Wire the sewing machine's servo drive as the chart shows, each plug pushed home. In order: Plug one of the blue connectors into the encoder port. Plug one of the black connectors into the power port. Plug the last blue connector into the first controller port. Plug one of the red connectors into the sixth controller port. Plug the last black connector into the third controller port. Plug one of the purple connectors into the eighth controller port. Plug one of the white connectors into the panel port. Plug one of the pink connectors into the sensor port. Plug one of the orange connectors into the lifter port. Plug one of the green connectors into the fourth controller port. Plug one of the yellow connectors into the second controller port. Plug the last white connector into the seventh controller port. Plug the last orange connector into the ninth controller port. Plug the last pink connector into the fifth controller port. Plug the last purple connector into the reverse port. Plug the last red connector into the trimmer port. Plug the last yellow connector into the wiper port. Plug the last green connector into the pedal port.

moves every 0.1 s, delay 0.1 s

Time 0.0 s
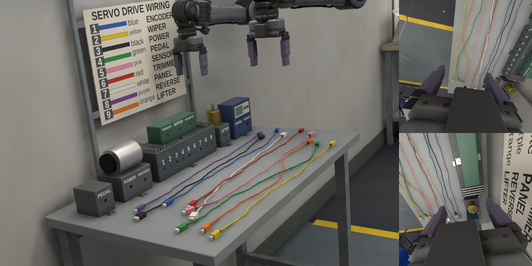C515 R485572708500600500418500557094e543528777 L545560641500600500418500557094e619518692

hold
R503501503
R507504507500502500500
R514507512499503501500
R520510518499504501500
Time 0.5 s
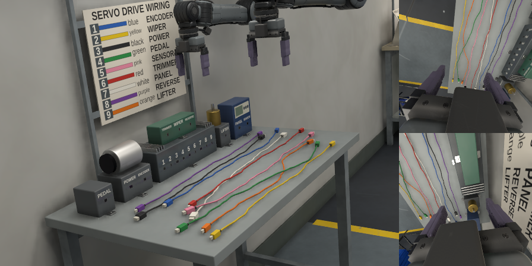C515 R487573710500600500419500558094e545528778 L545560641500600500418500557094e619518692

R526513524499505501500
R531514527498506501500
R534515529498507501500
R534515530499507501500
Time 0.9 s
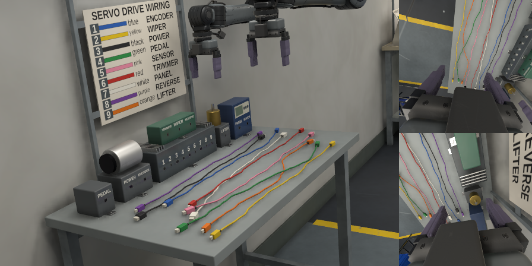C515 R499578722498600497424500565094e555528792 L545560641500600500418500557094e619518692

R534515530499506501500
R534514529498506501500
R535513527498507501500
R534512526498507502500
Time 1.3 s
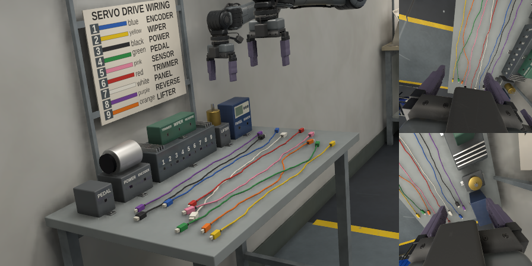C515 R514585736496600495431501573094e568524810 L545560641500600500418500557094e619518692

R529510523499505501500
R523508519499504501500
R516505512499503501500
R510503508
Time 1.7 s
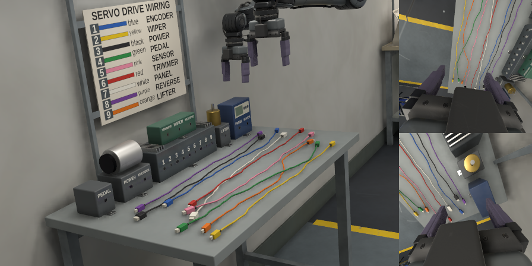C515 R525589746493600493437501578094e573516825 L545560641500600500418500557094e619518692

R505501503
hold
hold
hold
L502503499500499500500
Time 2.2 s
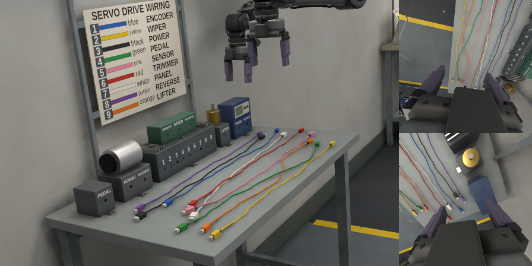C515 R527589748493600493437501578094e574514828 L545560641500600500418500557094e619518692

R500501500500501500500 L510512493499496500500
L525528484498491499500
L544546475497485498500
L563560469495479498500
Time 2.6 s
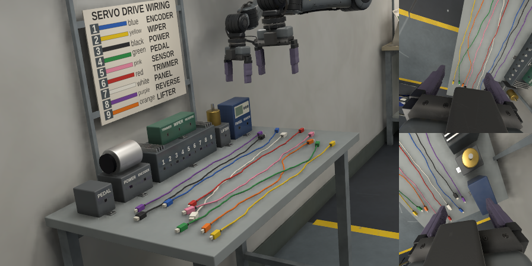C515 R527590747493600493438501579094e574514828 L553569637501600498412502548094e623519692

L582568465492476498500e553515505
L600571464490474498500e563513505
L617568465489472498500e568508507
L628559468488473499500e570502509
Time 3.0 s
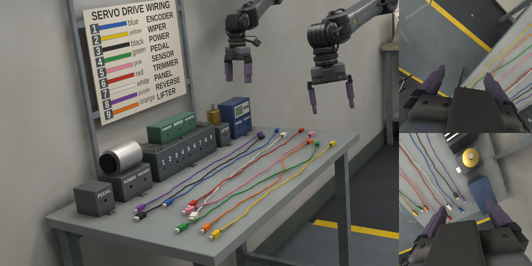C515 R527590747493600493438501579094e574514828 L593600623508599488401510511094e645525695

L632546471487475500500e571495509
L629531475486478501500e569489508
L618516478486481502500e563484507
L602504482488484503500e553482505
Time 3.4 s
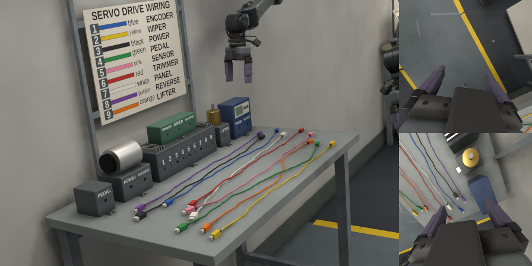C515 R527590747493600493438501579094e574514828 L651618615517595473404509473094e675524700

L583497485490488503500e543482503
L562494489492492502500e532484502
L541494493495495502500e520489501
L520496496498497501500e510494500
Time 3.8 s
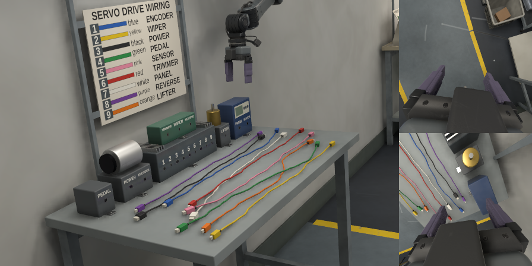C515 R527590748493600493438501579094e574514828 L685616611519591463410501456094e695516703

hold
R499499500 L500500500
hold
hold
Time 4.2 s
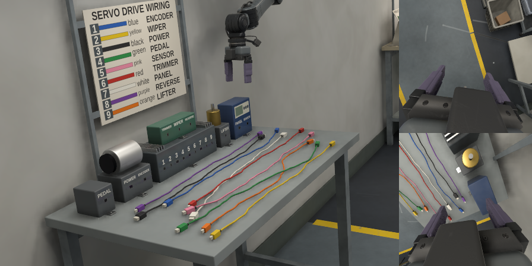C515 R527590747493600493438501579094e574514828 L688616610519591462411500455094e697515703

B500500499
B501500494
B502501486
B503501478
B504501470
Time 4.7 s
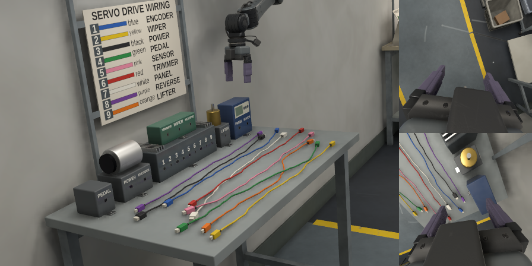C515 R526590749493600494440501580094e575514828 L685616608518591462410500457094e696515701

B504501463
B505502456
B507502449
B508502443
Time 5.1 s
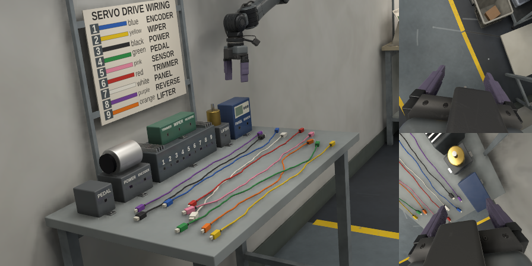C515 R525590756492600494449501586094e583514829 L667616599514591460406500467094e688515689

B508502438
B508502433
B509502429
B510502425
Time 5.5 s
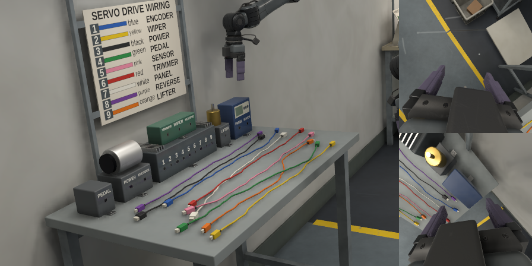C515 R525590768491600496467501594094e595514829 L634616587506591458401500486094e672515672

B510502422
B510503421
B510503420
B510502420
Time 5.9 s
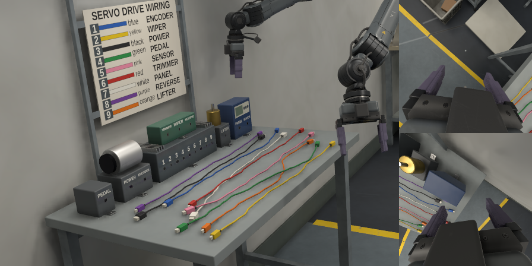C515 R527590784491600498490501599094e610514826 L590616581496591458400500510094e647515655

B510502421
B510503422
B510503424
B509502427
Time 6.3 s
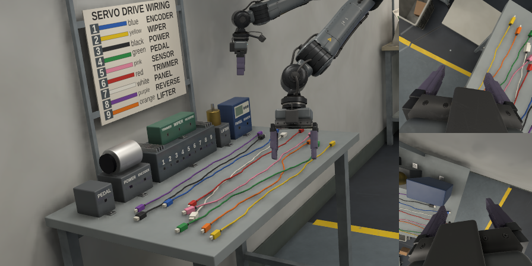C515 R534590799490600500515501599094e625514819 L544616587486591460406500534094e618515644

B509502431
B508502436
B507502441
B507502447
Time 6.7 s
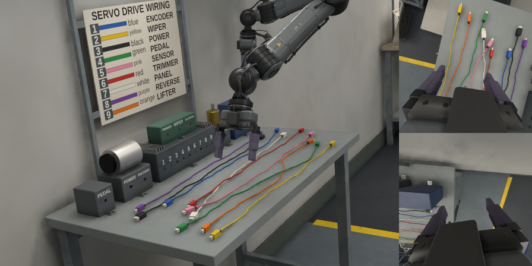C515 R543590810491600502536501593094e636514810 L507616601477591464416500554094e591515641

B506502453
B505501460
B504501467
B503501475
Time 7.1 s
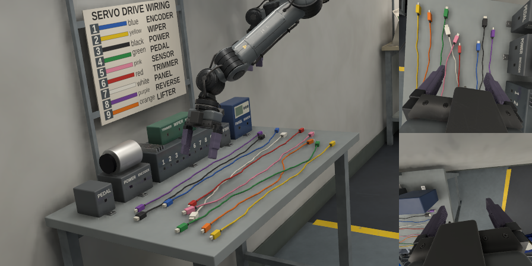C515 R550590816491600504550501587094e642514803 L483616615472591468425500566094e572515642

B502501482
B501500490
hold
hold
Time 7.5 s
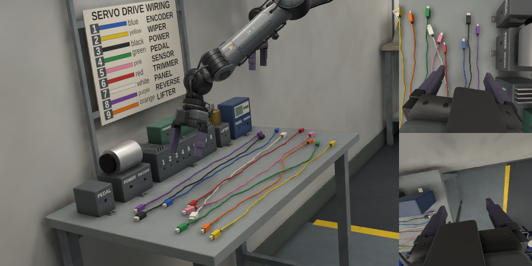C515 R553590819491600504555501584094e644514800 L475616622470591470429500570094e565515643

hold
hold
hold
L496504495500499500495
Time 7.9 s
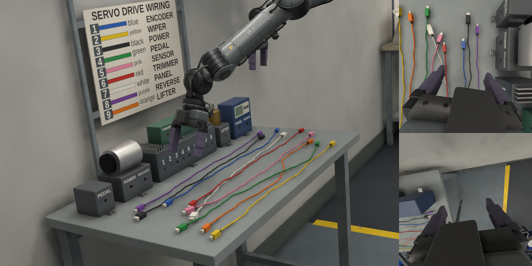C515 R553590819492600504555501584094e644514800 L475616622470591470429500570094e565515643

L491508488500499500479
L483511480500498500500
L478512474500497500460
L474502469500495500472
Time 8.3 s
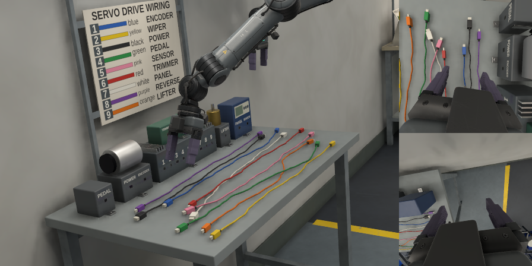C515 R553590819492600504555501584094e644514800 L470620615471591469427500568068e558515644

L475488468500494500464
L483470478500494500500
L493456490500494500500
L499450495500494499500
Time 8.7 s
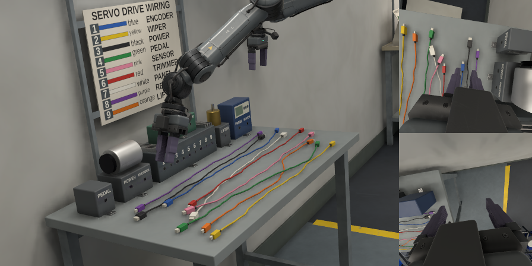C515 R553590819491600504555501584094e644514800 L461611603474591467421499561025e547513643

L499450497500494500500e517495488
L498457497499495500500
L499466498
L499475499500498500500
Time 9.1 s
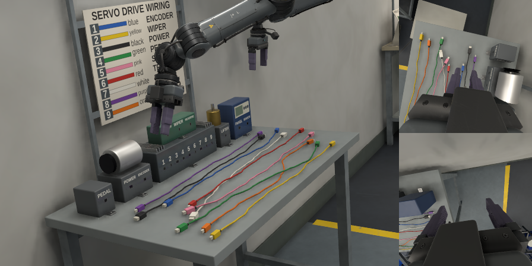C515 R553590819492600504555501584094e644514800 L461591602477590464417500555025e555511639

L500483499
L500490500
L500495500
hold
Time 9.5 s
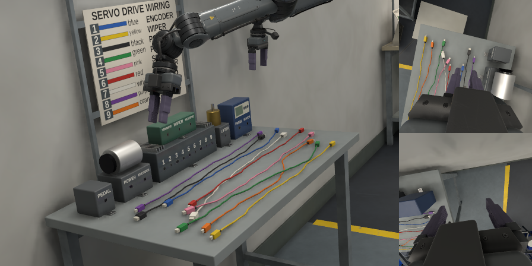C515 R553590819492600504555501584094e644514800 L461584601477590464416500554025e557511639

hold
hold
R500501500 L500501500
R500505500e500505500 L500505500e499505500
R500510500e500511500 L500510500e499511500
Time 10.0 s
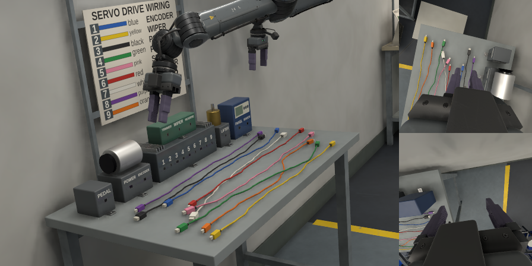C515 R553590819492600504555501584094e644514800 L461584601477590464416500554025e557511639

R500515500e500516500 L500515500e499516500
R500519500e500519500 L500519500e499518500
R500524500e499520499 L500524500e499520500
R500525500e499520498 L500525500e499520500
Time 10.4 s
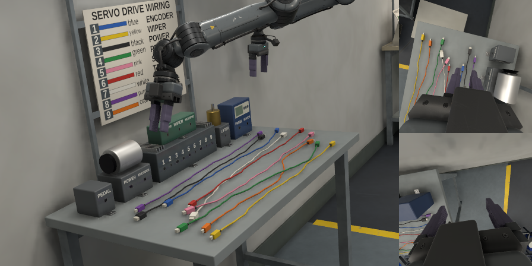C515 R553598819492600504555501584094e644521800 L461592601477590464416500554025e556518639

R500522500e499520499 L500521500e499520500
R500519500e500520500 L500519500e499520500
R500519500e500520500 L500520501e500520500
R500519500e501520501 L500519501e500520500
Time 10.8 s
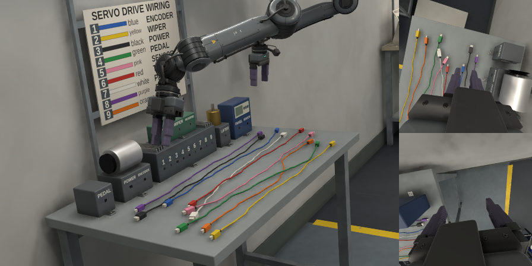C515 R553608819491600504555501584094e644530799 L461602601477590464416500554025e556527639

R500519500e500520500 L500519500e500520500
R500520500e500520499 L500521500e499520500
R500520499e500520500 L500520500e499520500
R500520500e500520501 L500519500e500520500
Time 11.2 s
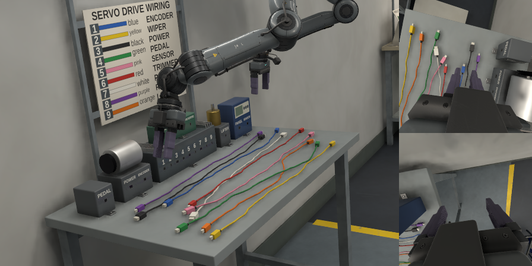C515 R553617819492600504555501584094e644539799 L461611601477590464416500554025e556536639

R500520500e500520500 L500520500e500520500
R500520500e500520500 L500521500e499520500
R500519500e500520500 L500520500e499520500
R500519500e500520500 L500518500e500520500
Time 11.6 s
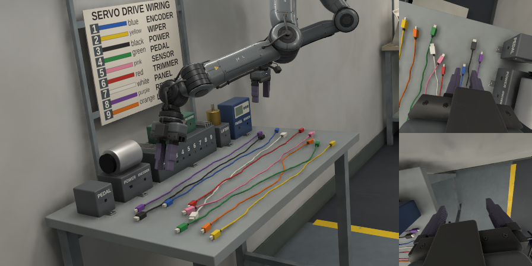C515 R553626819492600504555501584094e644548799 L461620601477590464416500554025e556545639

R500519500e500520500 L500519500e500520500
R500520500e500520500 L500521500e500520500
R500520500e500520501 L500520500e500520500
R500519500e500520501 L500519500e500520500
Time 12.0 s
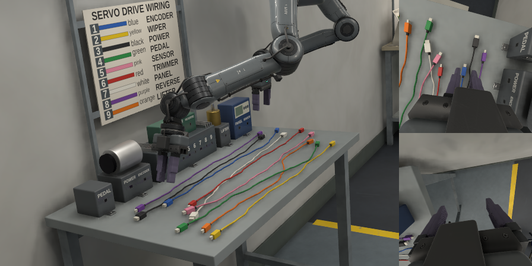C515 R553635819492600504555501584094e644557799 L461629601477590464416500554025e556554639

R500517500e501519501 L500516500e500520500
R500513500e502518502 L500512500e501519500
R500507500e501511501 L500507500e500512500
R500502500e500503500
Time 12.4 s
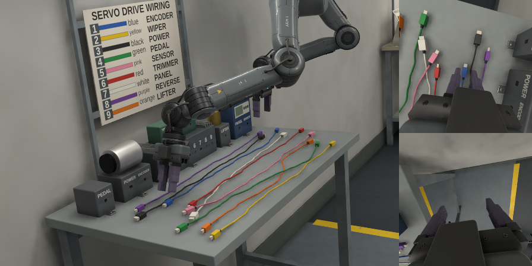C515 R553641819492600504555501584094e644565800 L461636601477590464416500554025e557563639

Re500499500
hold
L501501500
hold
L500502500
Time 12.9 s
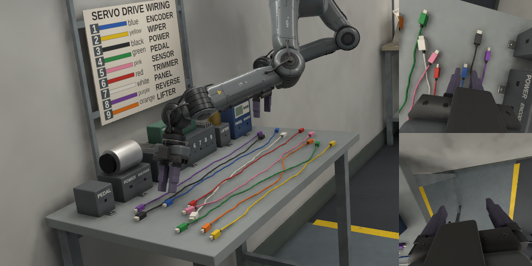C515 R553641819492600504555501584094e644566800 L461636601477590464416500554025e557563639

L500507500
L500511500
L501513501
L501513501
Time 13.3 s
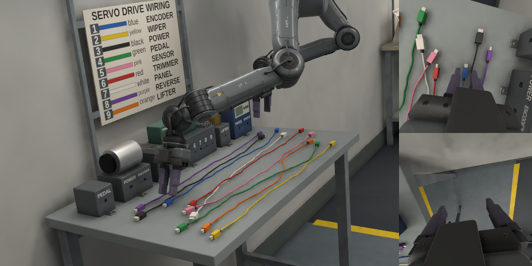C515 R553641819492600504555501584094e644566800 L461638601477590464416500554025e556563639

L500510501
L500506501
L500502500
hold
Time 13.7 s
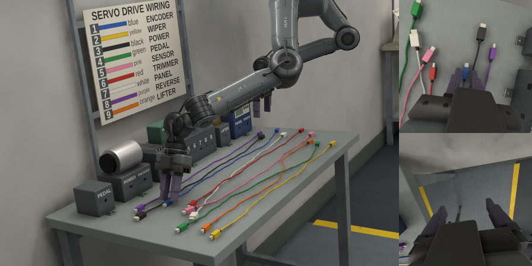C515 R553641819492600504555501584094e644566800 L461643602477590464416500554025e555563639

L500500500500500500475
hold
hold
hold
hold
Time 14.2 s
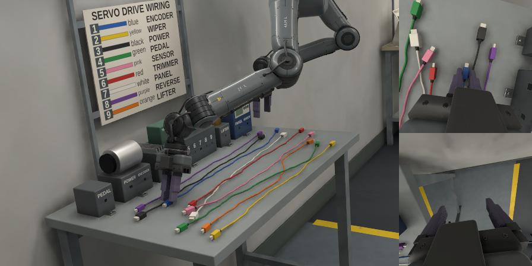C515 R553642819492600504555501584094e644566800 L461643602477590464416500554013e556563639

hold
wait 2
L500493500
L500485500
L499482501500505500500
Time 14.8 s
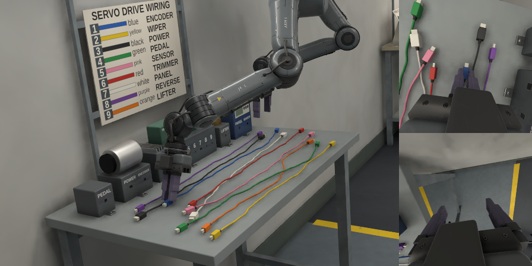C515 R553642819492600504555501584094e644566800 L461642602477590464416500554013e556563639

L499482502500512499500
L499482501500515499500
L498483502501517500500
L498485503501518500500
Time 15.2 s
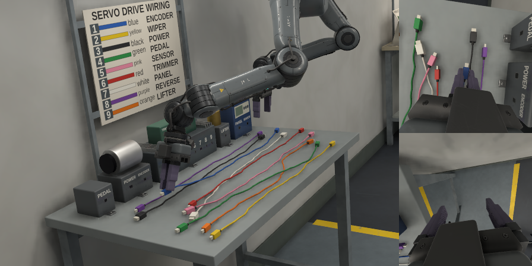C515 R553642819492600504555501584094e644566800 L461633602472591468425501566013e559562637

L498486504500518500500e504490488
L498486505500518500500
L499487506500518500500
L499489508500518500500
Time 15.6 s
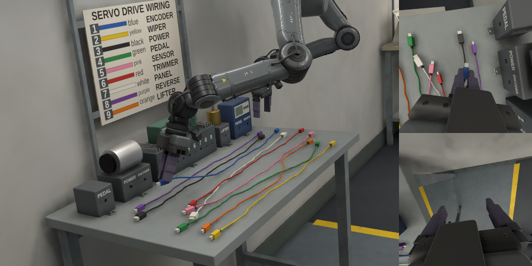C515 R553642819492600504555501584094e644566800 L460627604464591477446500584013e561559633

L499492510501518500500
L498493511501517500500
L499495512500517500500
L499498514500518500500
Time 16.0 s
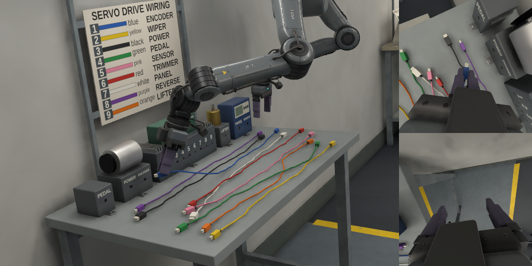C515 R553642819492600504555501584094e644566800 L459623608459591488471500596013e562555629

L499501514500518500500
L499503514500518500500
L498504514500518500500
L497505513500518500500
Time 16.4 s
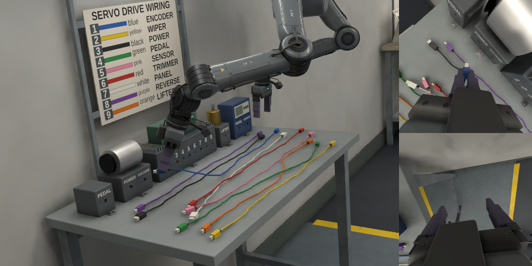C515 R553642819492600504555501584094e644566800 L458623615458591499499500600013e561553627

L497506513500518500500
L496507512500518500500
L496509512500518500500
L495510512501517500500
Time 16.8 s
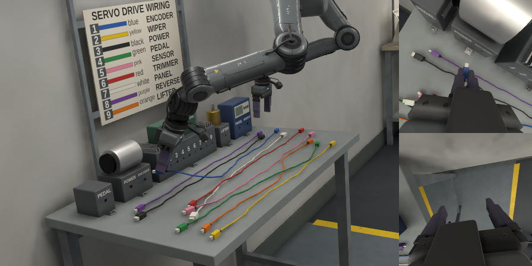C515 R553642819492600504555501584094e644566800 L456626620459591511527500596013e557550625

L494511511501517499500
L494510509500515500500
L494509507499511500500
L495510506500507500500
